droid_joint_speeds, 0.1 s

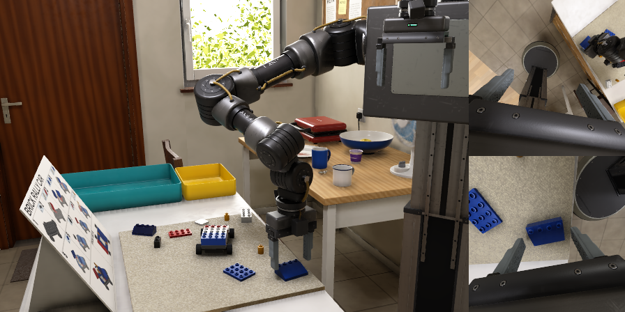R joints 68 37 -104 112 -71 -26 101, 390 -241 48, 0 0 -100, -88 47 0, 80. L joints 139 0 -96 121 -56 38 -140, 316 -14 465, 0 0 -100, 0 -100 0, 110. Torso joints 900. Base. Camera 1257 219 560, -79 -56 -25, -57 82 -3

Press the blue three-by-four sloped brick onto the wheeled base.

[-0.10, -0.03, -0.02, -0.14, 0.10, -0.05, -0.12, 0.27, 0.00, 0.01, 0.00, 0.02, 0.00, 0.00, 0.00, 0.00, 0.000, 0.000, 0.000, 0.00]
